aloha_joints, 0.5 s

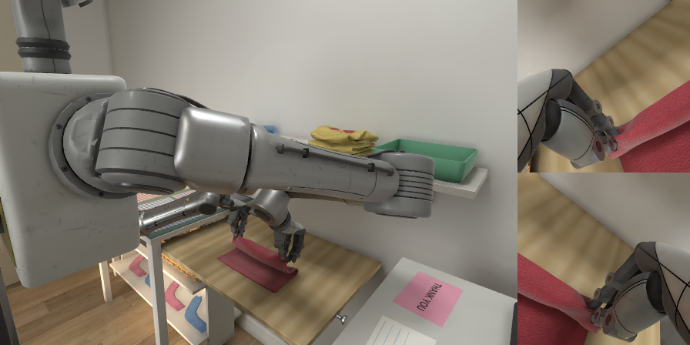R joints 68 44 -84 108 -146 71 -90, 565 -88 803, 0 0 -100, 100 3 0, 0, tips 17 39 133, 26 52 135, 5 50 134, -11 51 131. L joints 17 18 -40 116 -3 -91 49, 558 115 805, 0 0 -100, -100 -4 0, 0, tips 17 -39 134, 26 -52 135, 8 -52 136, -12 -51 131. Torso joints 727. Base. Camera -69 -563 1299, 70 66 -29, 69 -72 2
[0.300, 0.310, -0.699, 2.021, -0.057, -1.592, 0.859, 0.00, 0.017, -0.039, 0.134, 0.026, -0.052, 0.135, 0.008, -0.052, 0.136, -0.012, -0.051, 0.131, 1.181, 0.766, -1.473, 1.890, -2.552, 1.237, -1.569, 0.00, 0.017, 0.039, 0.133, 0.026, 0.052, 0.135, 0.005, 0.050, 0.134, -0.011, 0.051, 0.131, 0.727, 0.000, 0.000, 0.000]

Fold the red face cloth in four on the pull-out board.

[0.264, 0.312, -0.715, 2.034, -0.085, -1.575, 0.866, 0.00, 0.022, -0.077, 0.114, 0.018, -0.030, 0.124, 0.005, -0.039, 0.128, -0.012, -0.051, 0.131, 1.161, 0.763, -1.483, 1.913, -2.584, 1.250, -1.544, 0.00, 0.021, 0.076, 0.114, 0.018, 0.030, 0.123, 0.006, 0.039, 0.128, -0.011, 0.051, 0.131, 0.727, 0.000, 0.000, -0.001]
